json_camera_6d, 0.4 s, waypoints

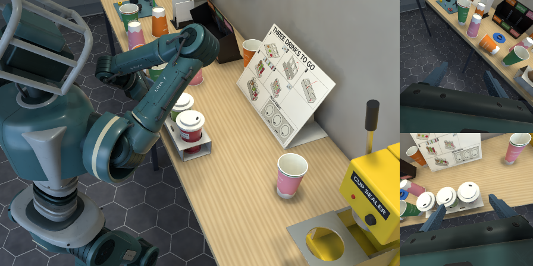R -123 -115 1245, 65 31 69, 37 67 -64, 100. L -543 -334 1508, 39 -3 92, 87 34 -36, 84. Base. Camera 1927, 0 -70 -71
{"right": {"position": [-0.123, -0.115, 1.245], "rotation": [0.663, -0.674, -0.325, 0.369, 0.672, -0.642], "gripper": 0.100}, "left": {"position": [-0.543, -0.334, 1.508], "rotation": [0.307, -0.938, -0.160, 0.868, 0.345, -0.357], "gripper": 0.084}, "base": [0.000, 0.000, 0.000]}

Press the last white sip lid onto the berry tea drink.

{"right": {"position": [-0.127, -0.116, 1.243], "rotation": [0.663, -0.677, -0.319, 0.369, 0.667, -0.648], "gripper": 0.100}, "left": {"position": [-0.543, -0.334, 1.508], "rotation": [0.308, -0.938, -0.159, 0.868, 0.345, -0.357], "gripper": 0.084}, "base": [0.000, 0.000, 0.000]}
